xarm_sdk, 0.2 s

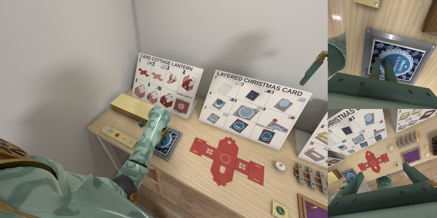R 604 -216 418, 0 0 -100, -17 -99 0, 110. L 426 236 22, 0 1 -100, 100 -1 0, 13. Base. Head 29 46. Camera 106 38 659, 61 33 -72, 48 -88 0
right.set_servo_cartesian([603.8, -215.8, 417.6, -180.0, 0.0, -9.5])
right.set_gripper_position(850)
left.set_servo_cartesian([426.4, 236.4, 21.9, 180.0, -0.3, 89.6])
left.set_gripper_position(102)
base.move(0.0, 0.0, 0.0)
head.move(28.6, 45.8)

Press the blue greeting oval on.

right.set_servo_cartesian([604.2, -215.3, 417.7, -180.0, 0.0, -9.5])
left.set_servo_cartesian([425.3, 240.6, 31.0, 180.4, -0.1, 87.6])
